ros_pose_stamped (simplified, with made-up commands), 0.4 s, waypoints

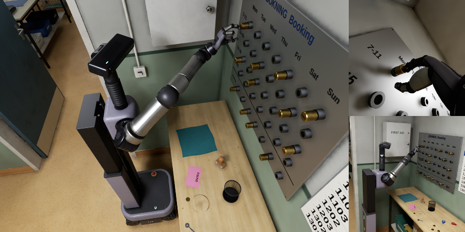R 636 147 1490, 100 0 1, -1 0 100, 40, tips 13 13 105, 19 65 106, 6 67 106, -8 34 56. Base. Camera 279 -757 1994, 2 66 -75, 99 -11 -7
pose: {position: {x: 0.6361, y: 0.1469, z: 1.4896}, orientation: {x: 0.498, y: 0.499, z: 0.500, w: 0.503}}
gripper: {position: 0.0402}
thumb: {thumb_x: 0.0126, thumb_y: 0.0128, thumb_z: 0.1047}
index: {index_x: 0.0193, index_y: 0.0647, index_z: 0.1063}
middle: {middle_x: 0.0057, middle_y: 0.0666, middle_z: 0.1063}
ring: {ring_x: -0.0083, ring_y: 0.0338, ring_z: 0.0558}
base: {forward: 0.0000, left: 0.0000, turn_left: 0.000}

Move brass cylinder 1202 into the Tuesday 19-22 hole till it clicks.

pose: {position: {x: 0.6091, y: -0.0046, z: 1.4402}, orientation: {x: 0.500, y: 0.500, z: 0.499, w: 0.501}}
gripper: {position: 0.0395}
thumb: {thumb_x: 0.0124, thumb_y: 0.0121, thumb_z: 0.1045}
index: {index_x: 0.0193, index_y: 0.0647, index_z: 0.1053}
middle: {middle_x: 0.0057, middle_y: 0.0656, middle_z: 0.1053}
ring: {ring_x: -0.0081, ring_y: 0.0333, ring_z: 0.0556}
base: {forward: -0.0002, left: 0.0000, turn_left: 0.000}
